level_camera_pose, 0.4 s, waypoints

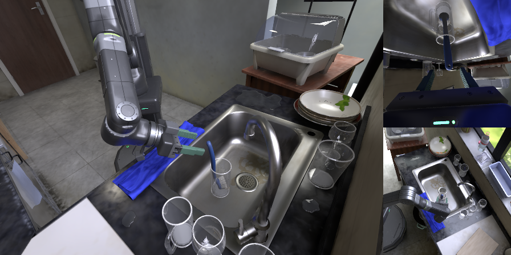R -16 396 428, 84 50 22, -26 0 97, 64. Camera 1214, -5 62 79, 100 7 0
R496599357584550522474500597064

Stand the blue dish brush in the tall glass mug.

R488588355584550523474500596064
